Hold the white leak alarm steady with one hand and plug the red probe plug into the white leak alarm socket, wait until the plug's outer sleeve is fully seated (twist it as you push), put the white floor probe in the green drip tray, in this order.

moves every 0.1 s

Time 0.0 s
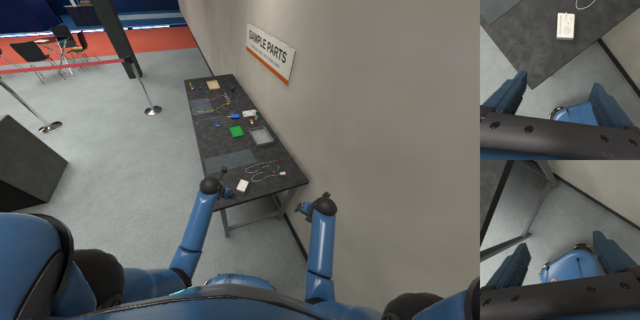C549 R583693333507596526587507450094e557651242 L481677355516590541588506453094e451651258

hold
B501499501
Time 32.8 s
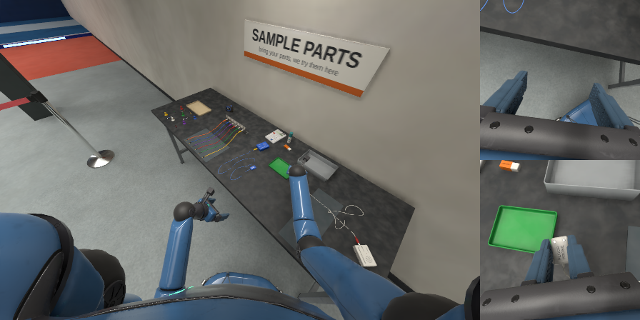C549 R582687394530577557588500453025e560642279 L476681334543579543570500429093e450649228

B536532483
B535531484
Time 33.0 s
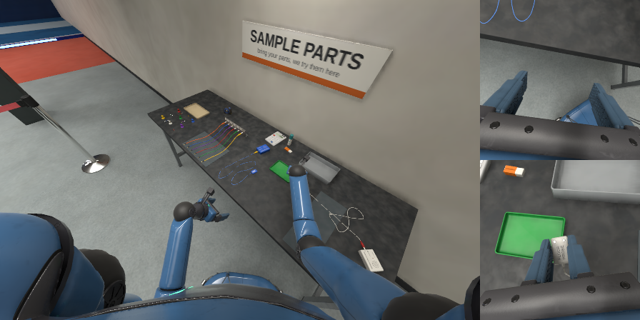C549 R582687394530577557588500453025e560642279 L476681334543579543570500429093e450649228

B533530484
B531528485
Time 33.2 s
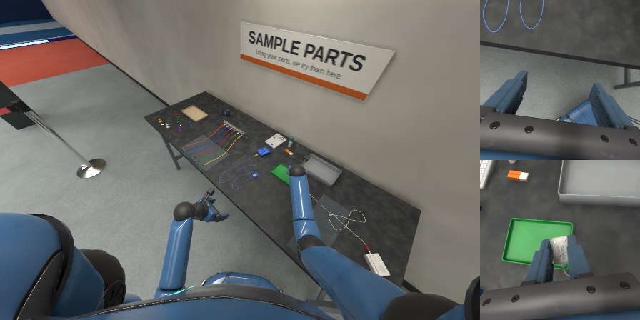C549 R582687394530577557588500453025e560642279 L476681334543579543570500429093e450649228

B529526487
B527524488
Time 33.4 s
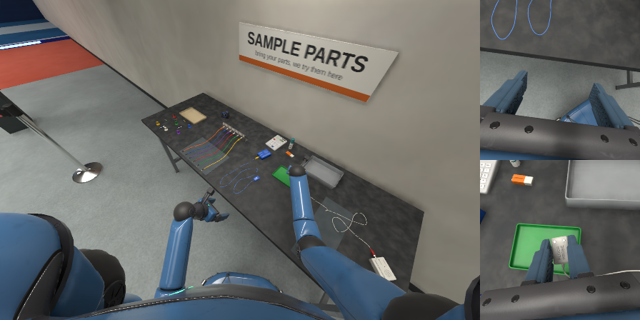C549 R582687394530577557588500453025e559642281 L476681334543579543570500429093e449649230

B525523488
B523521489
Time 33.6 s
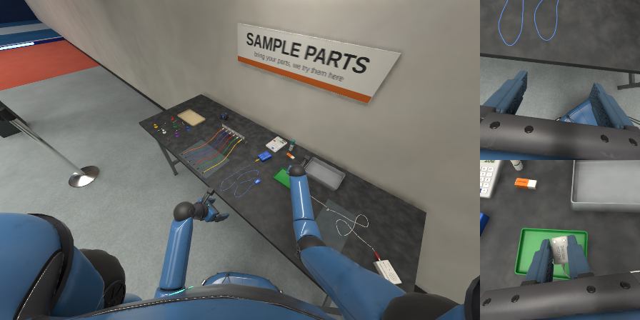C549 R582687394530577557588500453025e560642280 L476681334543579543570500429093e450649229

B520518491
B517515492
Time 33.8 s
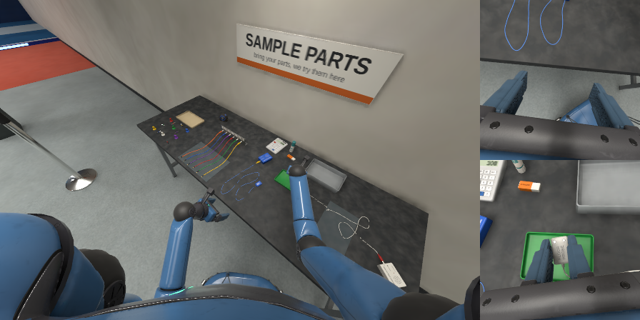C549 R582687394530577557588500453025e560642280 L476681334543579543570500429093e450649229

B514513493
B511510495
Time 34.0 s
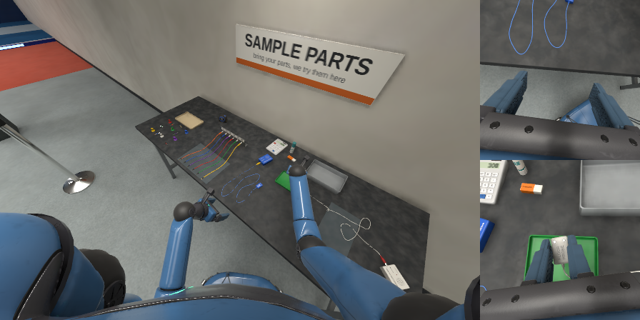C549 R582687394530577556588500453025e560642280 L476681334543579543570500429093e449649229

B508507496
B505505497
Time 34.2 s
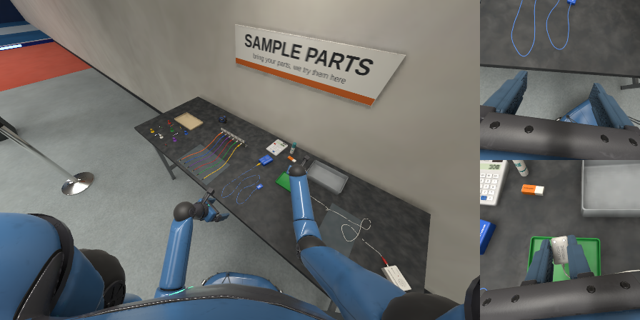C549 R582687394530577557588500453025e559642281 L476681334543579543570500429093e449649230

hold
hold
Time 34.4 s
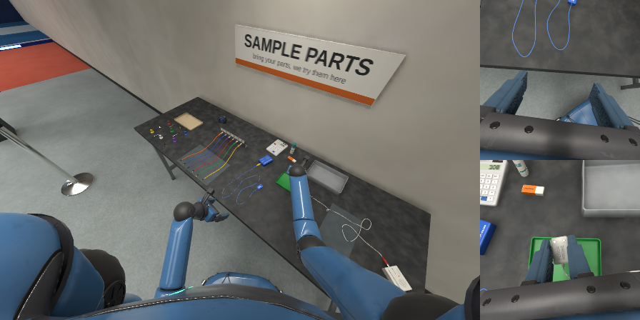C549 R582687394530577557588500453025e559642281 L476681334543579543570500429093e449649230

hold
hold
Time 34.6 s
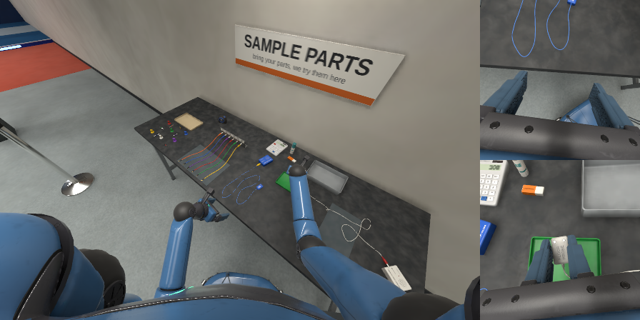C549 R582687394530577557588500453025e559642281 L476681335543579543570500429093e449649231

hold
hold
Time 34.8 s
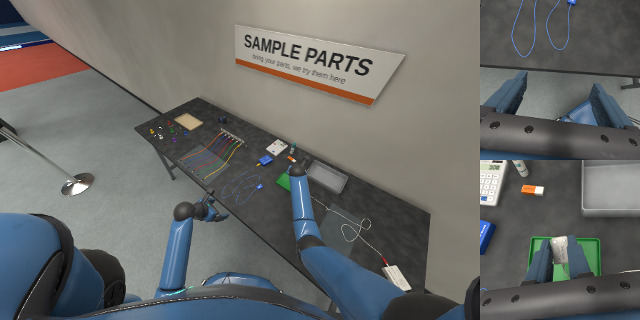C549 R582687394530577557588500453025e559642281 L476681335543579543570500429093e448649231

R498512499
R496524497
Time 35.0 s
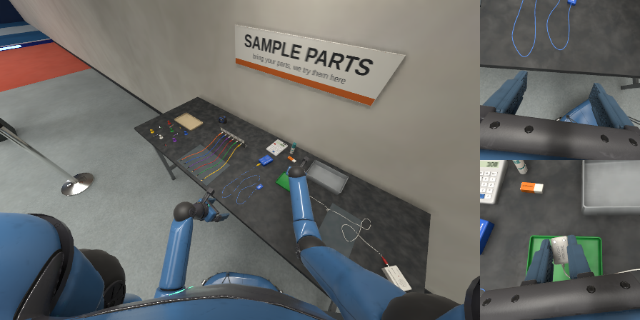C549 R581691394530577556588500453025e559642281 L476681334543579543570500429093e449649231

R495531496
R495534497
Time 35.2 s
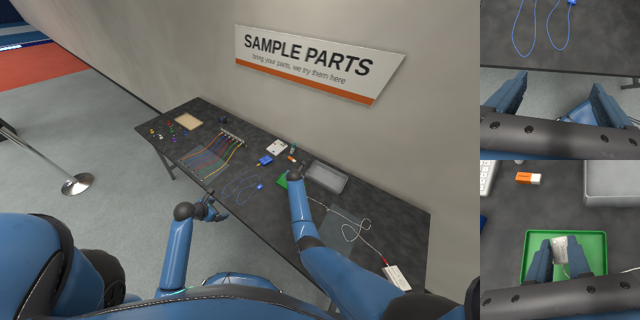C549 R580698393530577556588500453025e559642281 L476681335543579543570500429093e449649231

R497530498
R499522500
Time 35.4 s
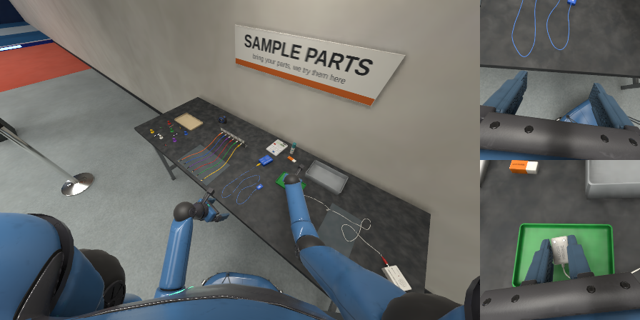C549 R579704393530577557588500453025e558641282 L476681334543579543570500429093e449649231

R500516500
R500512500
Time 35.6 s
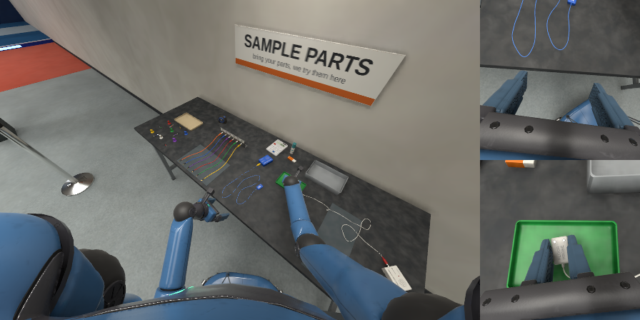C549 R579708393530577557588500453025e558641283 L476681334543579543570500429093e449649230

hold
hold
hold
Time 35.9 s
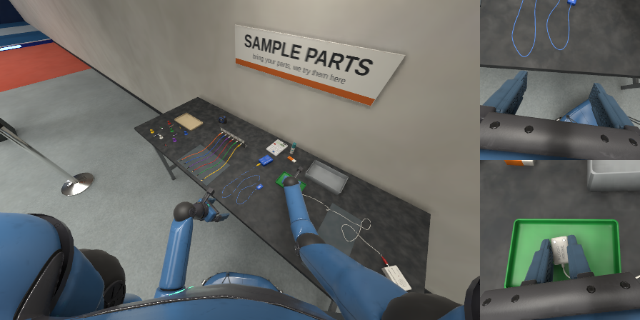C549 R580708393530577557588500453025e558640283 L476681335543579543570500429093e449649231

R501500500500500500519
hold
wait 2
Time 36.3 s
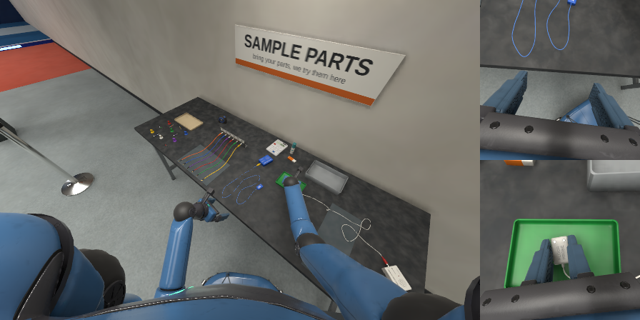C549 R580708393530577557588500453025e559641283 L476681334543579543570500429093e449649231

hold
R500500500
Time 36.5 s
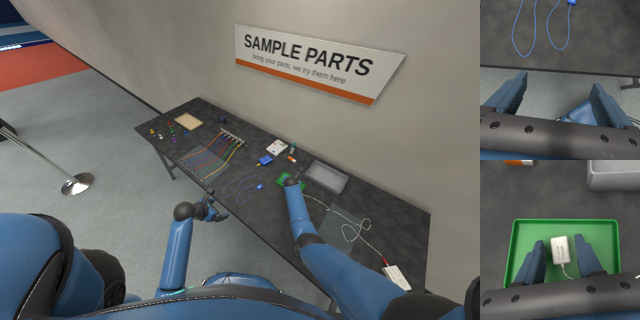C549 R580709393530577557588500453044e558640283 L476681334543579543570500429093e449649231

R499498500500500500503
R498489498
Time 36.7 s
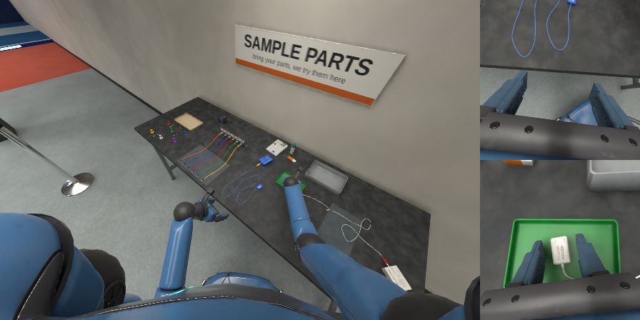C549 R580708393530577557588500453047e558641283 L476681334543579543570500429093e449649231

R497478495500500500503
R495469490
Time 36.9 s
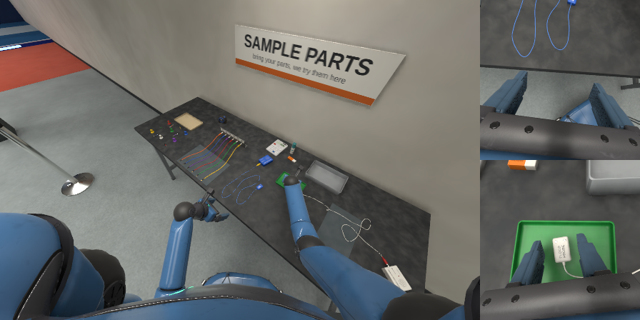C549 R579704392530577557588500453050e558642280 L476681334543579543570500429093e449649230

R493463487500500500504
R490464482
